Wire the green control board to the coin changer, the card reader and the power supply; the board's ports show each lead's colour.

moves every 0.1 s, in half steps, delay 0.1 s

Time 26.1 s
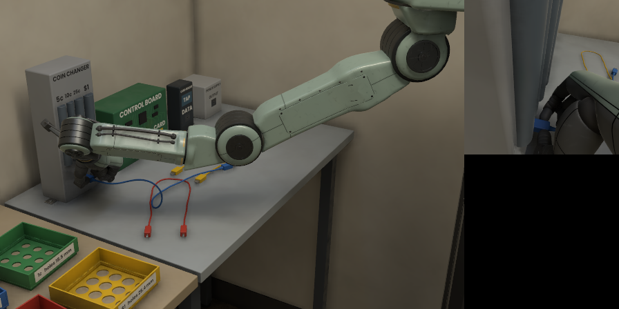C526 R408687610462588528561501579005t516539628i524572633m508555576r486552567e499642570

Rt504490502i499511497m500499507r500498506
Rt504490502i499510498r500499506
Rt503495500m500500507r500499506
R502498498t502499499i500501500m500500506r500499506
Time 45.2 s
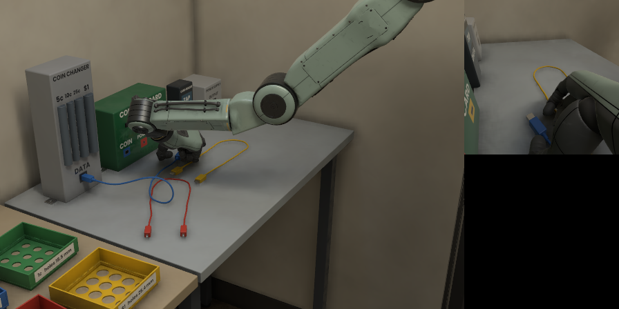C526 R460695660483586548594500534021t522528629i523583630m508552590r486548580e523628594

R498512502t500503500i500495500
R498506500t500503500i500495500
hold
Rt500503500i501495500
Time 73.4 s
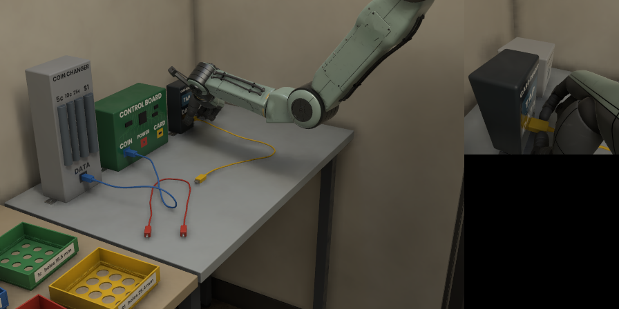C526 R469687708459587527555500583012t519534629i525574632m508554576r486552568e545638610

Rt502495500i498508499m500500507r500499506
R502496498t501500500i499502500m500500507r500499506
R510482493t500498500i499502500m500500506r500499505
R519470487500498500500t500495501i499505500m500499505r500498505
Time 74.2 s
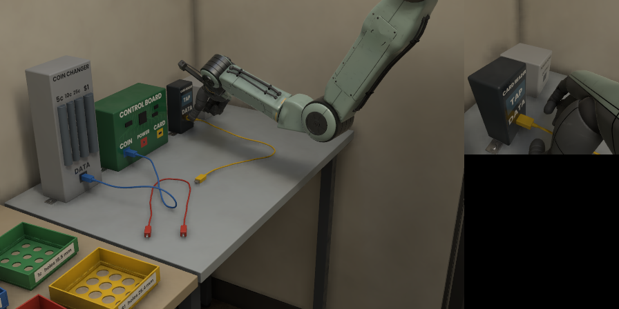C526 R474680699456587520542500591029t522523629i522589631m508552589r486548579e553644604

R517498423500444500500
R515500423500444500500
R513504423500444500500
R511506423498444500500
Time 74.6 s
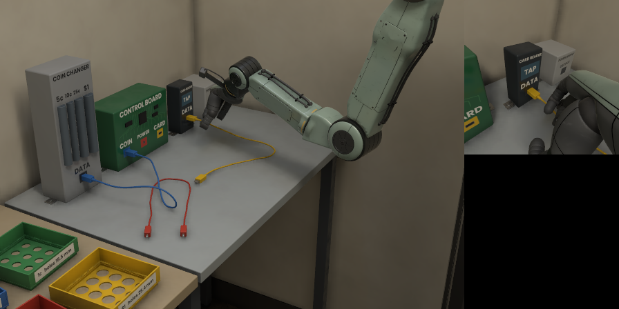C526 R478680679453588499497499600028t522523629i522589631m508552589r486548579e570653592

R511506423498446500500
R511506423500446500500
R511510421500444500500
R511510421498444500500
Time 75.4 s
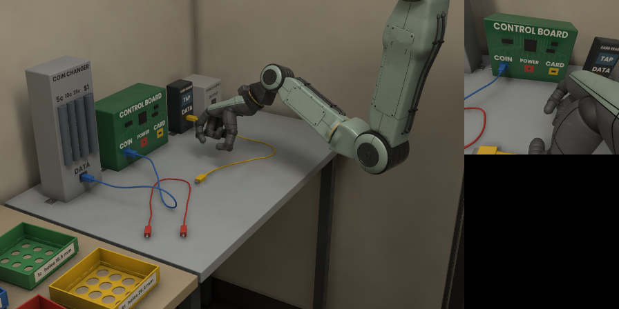C526 R483683646467589467428499570028t522523629i522589631m508552589r486548579e581655584

R499518454498472500500
R494520468498484500500
R495512484
hold
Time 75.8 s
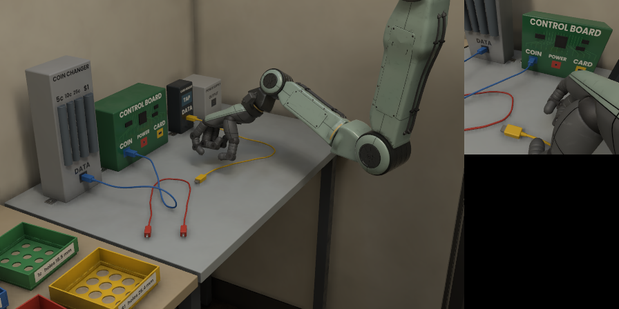C526 R483686637473588462417499556028t522523629i522589631m508552589r486548579e582655583

hold
R491512488t500502500i500498500
R480524475498500500500t500505500i501495500
R478532469t500505500i501495500
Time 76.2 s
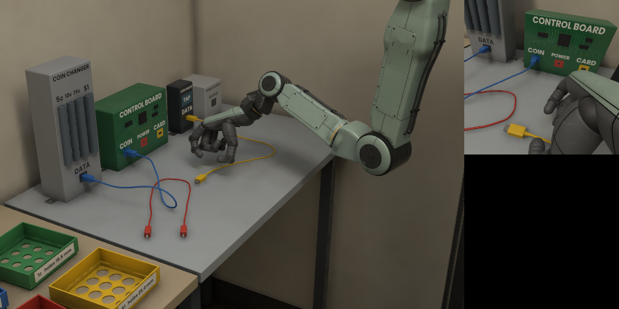C526 R481689634473588461417500556026t522525629i522587631m508552589r486548579e582655582

R480534471t500505500i501495500
R485532477i501495500
R491528486i500495500
R496520494t500502500i500495500
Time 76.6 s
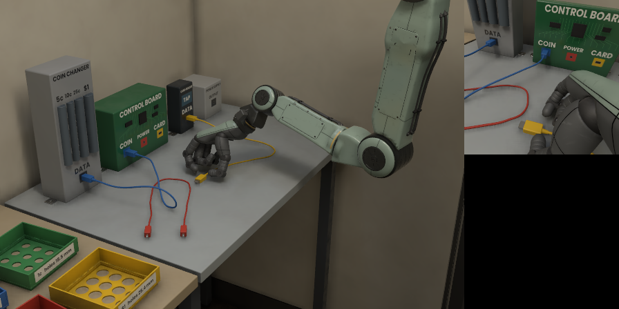C526 R477695629474588460417500556018t522530629i523582631m508552589r486548579e582656580

R500514498t500502500i500495500
Rt500503500i501495500
Rt500503500i501495500
Rt500504500i501495500
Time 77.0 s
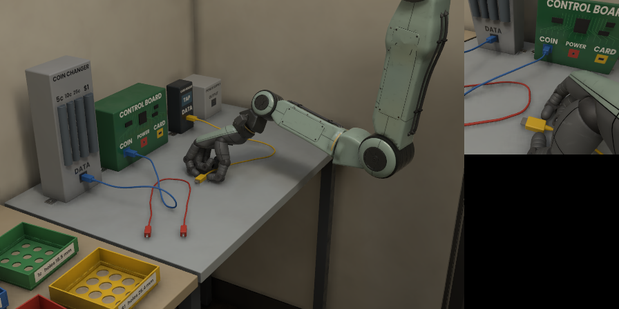C526 R477697629473588461417500556013t523532629i524576631m508552589r486548579e583656580

R498502500t499504500i500495500
Rt499504500i500495500
Rt499504500i500495500
Rt499501500i500498499
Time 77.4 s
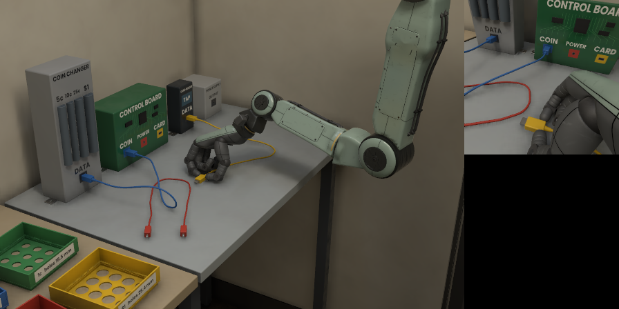C526 R477697629473588461417500556007t523536629i524570631m508552589r486548579e583656580

Rt500505498i501495497m500500498r500500498
Rt501509496i502491494m500500496r500500496
Rt501511495i502490494
Rt500511496i502488494m500500496r500500496
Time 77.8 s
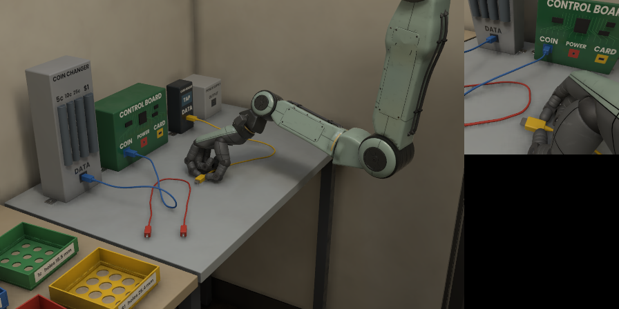C526 R477697629473588461417500556005t523537628i524570630m508553586r486548577e583656580

Rt500510496i502489495m500500496r500500497
R500498500t501513495i503486493m500500496r500500497
R500482502500504498500t502520490i504480488m500500496r500501497
R498466506500510500500t502519491i504481488m500500496r500501497
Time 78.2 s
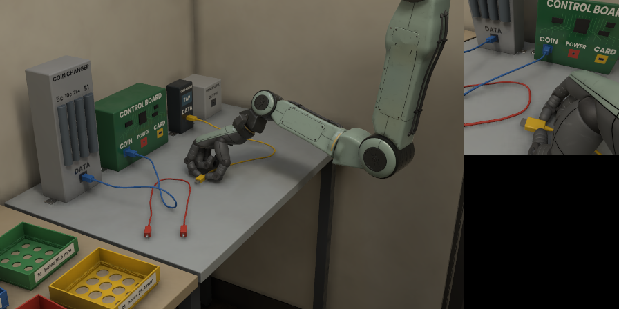C526 R477697629473588461417500556004t523538628i525569631m508553582r486548573e583656580

R495462516500522500500t502517493i502483490r500501497
R492468527500536500500t501513495i502486493m500500497r500501497
R488474535502546500500t501511495i502488493m500501497r500501497
R486480541502552500500t502513494i502486491r500501498
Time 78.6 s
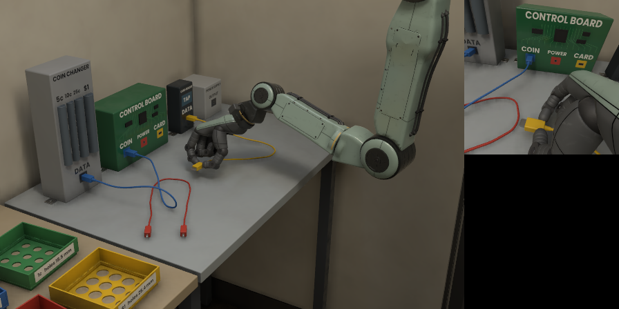C526 R475689634466588467431500573004t522538628i525569632m508553577r486550569e583656579

R485486543502552500500t502516493i503484490r500502499
R485490545502552500500t503518492i504482489
R485494547502552500500t503520490i504480487
R483498547502552500500t503522489i505478486
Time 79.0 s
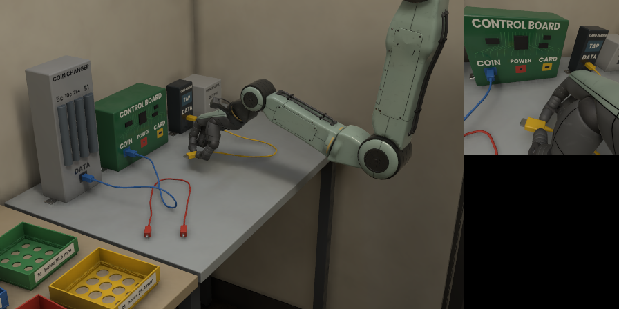C526 R472687644456588483465500594005t523538629i524569632m508554576r486552567e582656579

R481502547502552500500
R481502549502554498500
R479500549502556498500
R477500551502556500500
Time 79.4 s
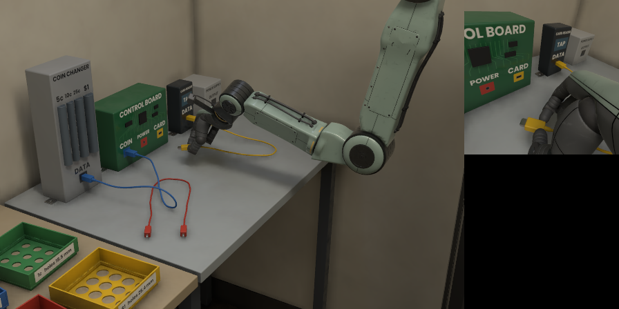C526 R468687656453588503504499600005t523538629i524569632m508554576r486552568e573654583

R477502551502556500500
R475502550502554498500
R473504546502548498500
R472504542502538498500
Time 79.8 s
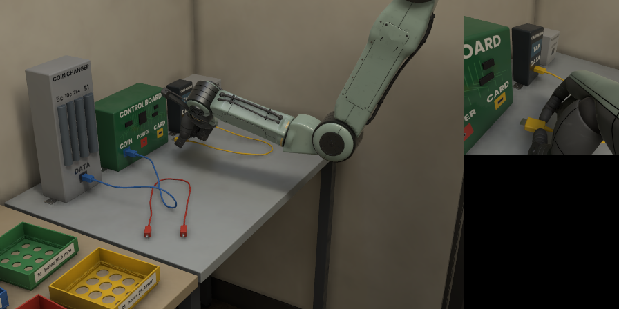C526 R462687669459588524548498588005t523538629i524569632m508554576r486552568e552647591

R472504532500522498500
R473500522500508500500
R485500511500502500500
Rt503520490i505480486
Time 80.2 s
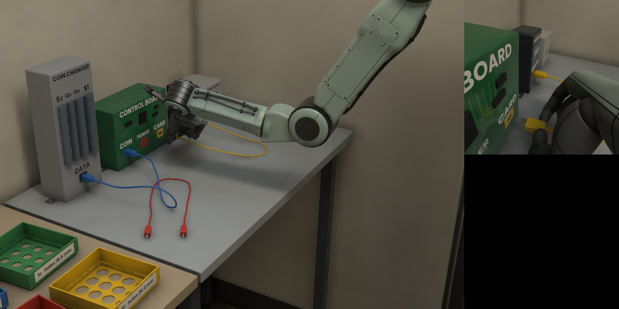C526 R457688674462588528556498583005t523538629i524569632m508554576r486552568e543642595

R500500500t502516493i503483490m500501499r500500499
Rt502512495i503487492m500501498r500501498
R498500500t502510496i502489493m500501499r500500499
R492498502i499489493
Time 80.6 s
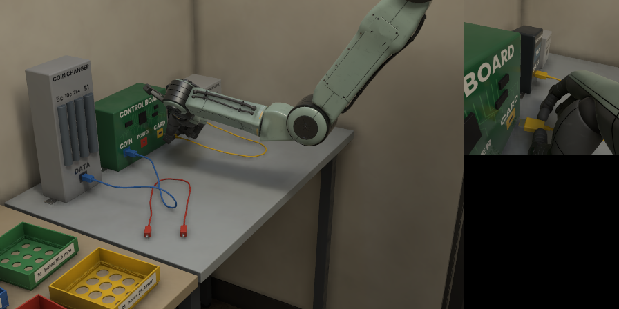C526 R457688674463588528556498582005t523538629i526569632m508555574r486553566e542642595

R486496507500502500500m500500501
R486498507
R488500507
R490500505
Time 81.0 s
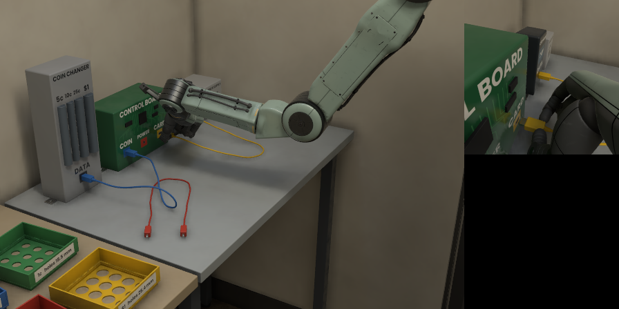C526 R454687676463588528557498582006t523537629i524569631m508555575r486552566e540640596

R490498505
R490498505
R492498504t501512495i502488493r500500501
Rt502514494i503486491
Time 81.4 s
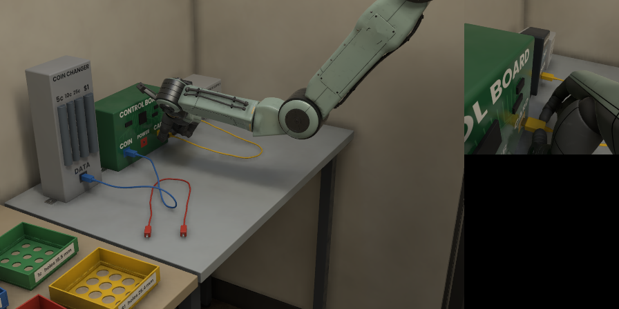C526 R453687677463589528557497582006t523537629i524569631m508555575r486552566e538639597

R494500504t502516493i503484490
Rt503518492i504482489
Rt503520491i503480487
Rt503521490i501478485
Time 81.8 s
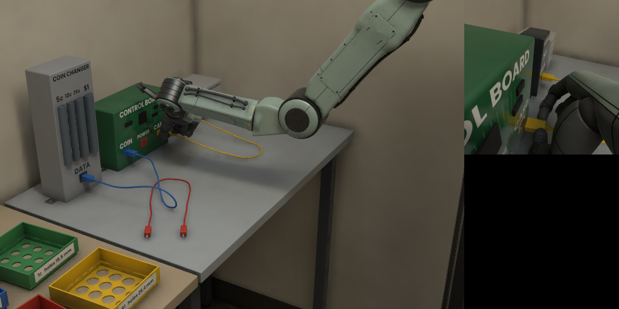C526 R453687677463588529557498582005t522538628i527569632m508555575r486552567e538638598

Ri504478485
hold
Rt505522489
hold
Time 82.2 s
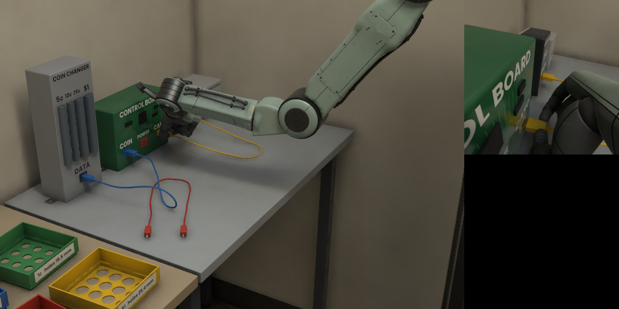C526 R453687677463588529557498582005t522538629i524569632m508555575r486552567e537638597

hold
hold
hold
R492500500500504502500
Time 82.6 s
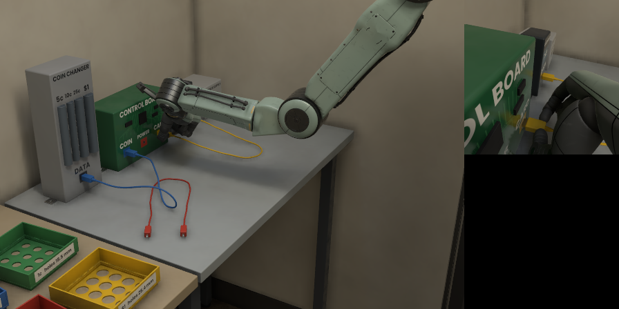C526 R453687677463588529557498582005t522538629i524569632m508555575r486552567e537638597

R488500501500508504500
R486500503500506502500
R486500505
R486500507500500502500
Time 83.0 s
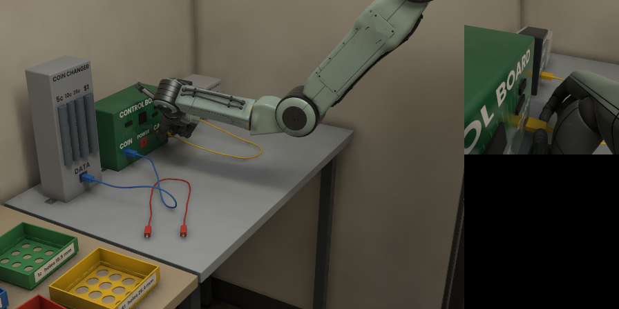C526 R452687677463588530561498579005t522538629i524569632m508555575r486552567e536637598

R486500507498500502500
R488500505
R486498507
R484500507
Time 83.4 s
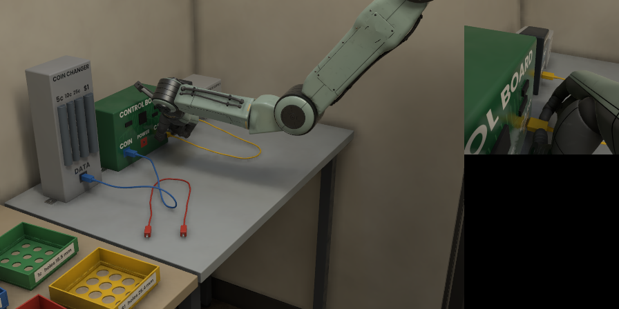C526 R451688677462588530561499579005t522538629i524569632m508555575r486552567e535636598

R482500507
R482498507t503522489i505478486
R482498507498500502500
R484498507
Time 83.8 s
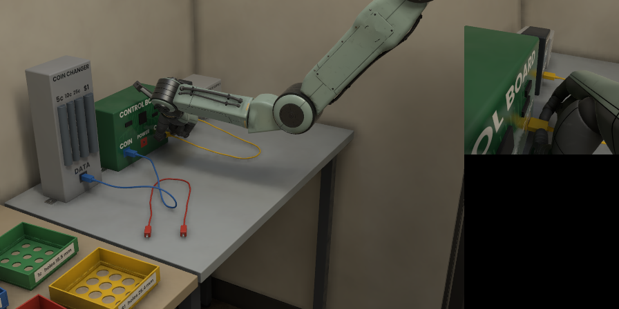C526 R450688678462588530561500579005t521538628i524569632m508555575r486552567e534636599

R484498505
hold
R482498505
R482498505498498500500
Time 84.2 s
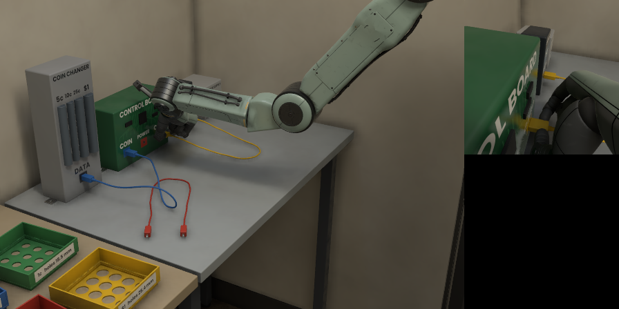C526 R450688678462588529562500579004t520539628i524569632m508555575r486552567e534635599

R482498505
R480498505
R482498505
R484498503
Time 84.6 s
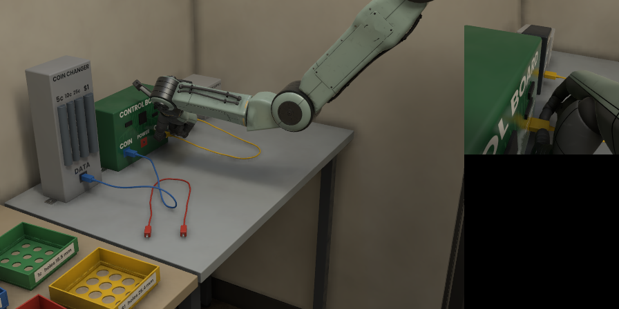C526 R450688678462588528561501579004t520539628i524570632m508555575r486552567e533635599

R488498503
R490498501502498500500
R492498500
hold
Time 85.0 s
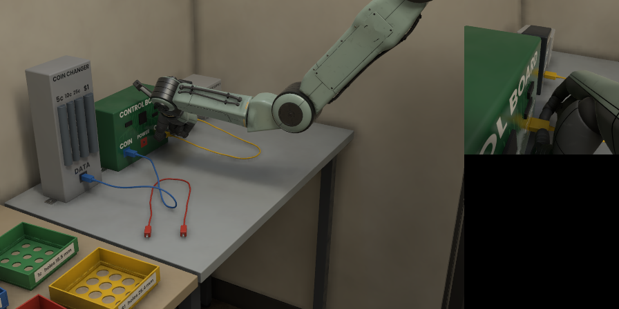C526 R450688678462588529561501579004t520539628i524570632m508555575r486552567e534636599

hold
R494498498t502511495i502488493
R496500498t500501500i500499500
R498500496t500499500i500501500
hold
